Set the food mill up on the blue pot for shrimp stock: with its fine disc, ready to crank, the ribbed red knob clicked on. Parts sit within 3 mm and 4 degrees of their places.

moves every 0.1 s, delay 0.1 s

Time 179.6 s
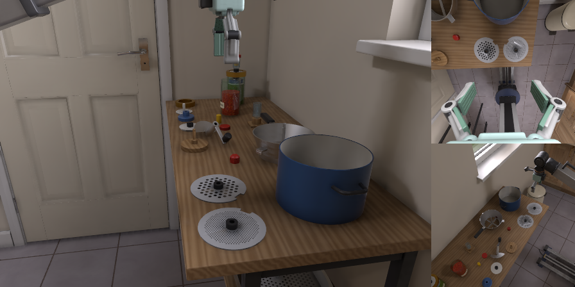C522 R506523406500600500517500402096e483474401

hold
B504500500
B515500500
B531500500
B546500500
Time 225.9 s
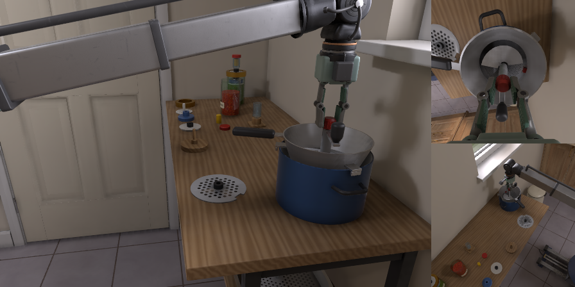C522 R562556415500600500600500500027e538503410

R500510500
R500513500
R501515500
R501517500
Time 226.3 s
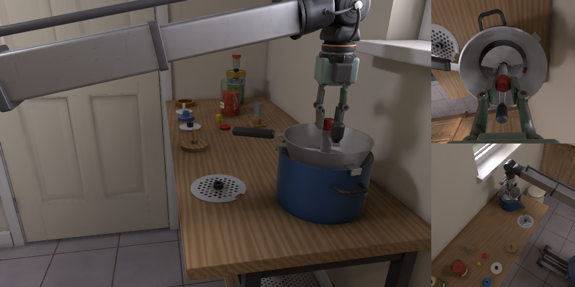C522 R562556415501600500600499500027e538504410

hold
hold
hold
hold
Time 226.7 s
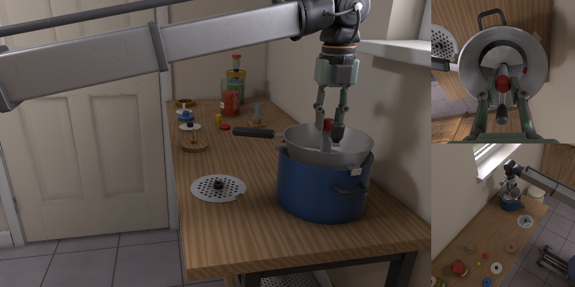C522 R562557415501600500600499499027e538505410

hold
R500509501
R500505501
R500502501
R500500501
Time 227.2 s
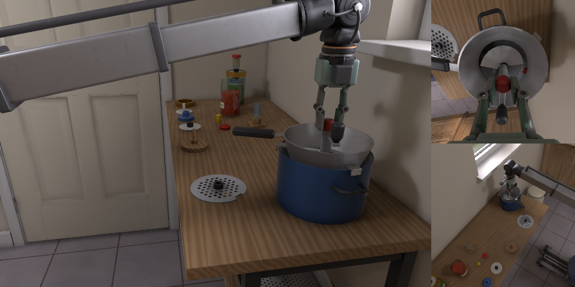C522 R562557415501600500600499500027e538504410

R500499500
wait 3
R500498501
hold
hold
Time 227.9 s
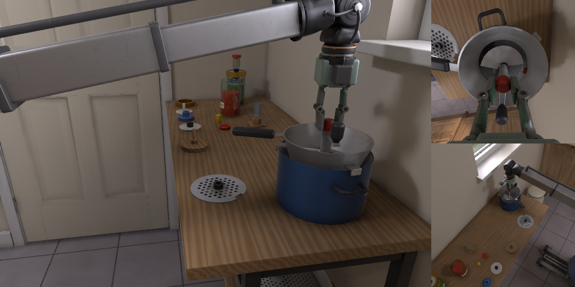C522 R562557415501600500600499500027e538504410

R500498500
R500500500500500500500
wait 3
R500500500500500500516
hold
hold
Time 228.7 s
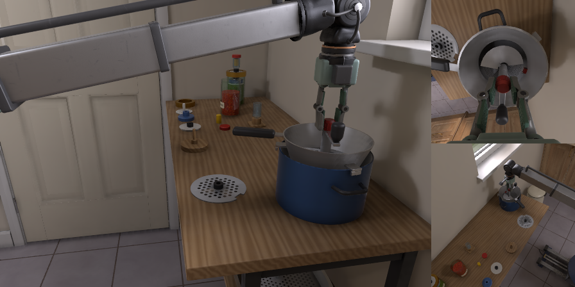C522 R562557416501600500600499500027e538504410

hold
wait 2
R500496500
R500484500
R499468499
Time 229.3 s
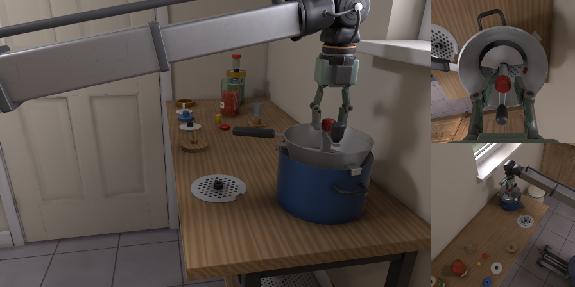C522 R563556416501600500600499500043e538503410

R494455498
R487449497500500501500
R475452495
R464460494
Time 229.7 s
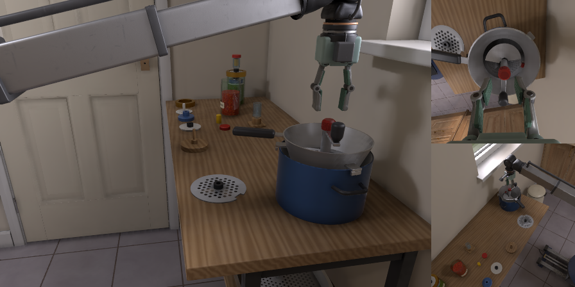C522 R560542415500600500600500500043e535489410

R458473493
R460483493
R473493495
hold
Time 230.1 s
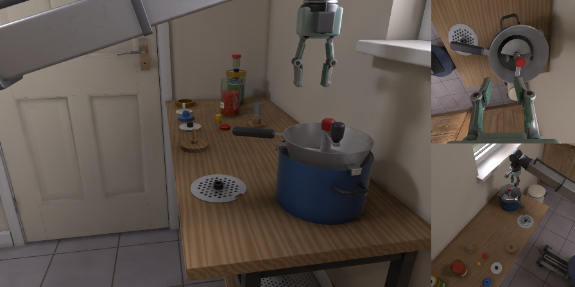C522 R547533413500600500600500500043e523483407

hold
hold
R500500500
hold
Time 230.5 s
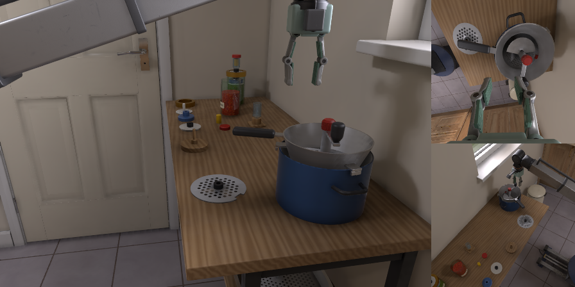C522 R545532412500600500600500500043e522483407

hold
hold
hold
hold
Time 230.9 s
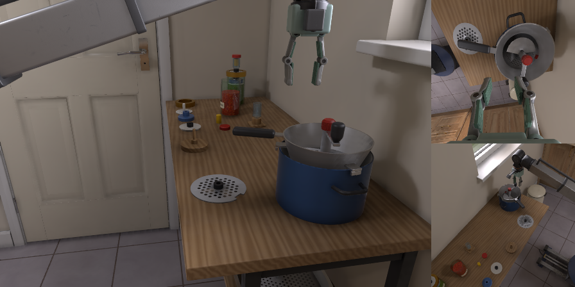C522 R545532412500600500600500500043e522483407

hold
hold
hold
hold
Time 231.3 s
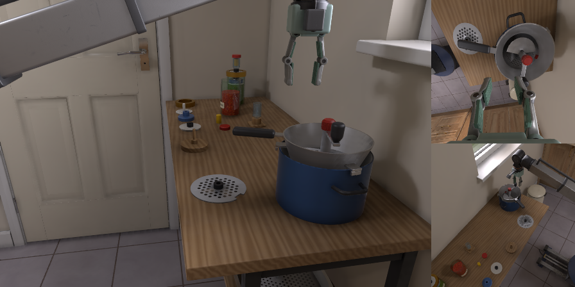C522 R545532412500600500600500500043e522483407

done
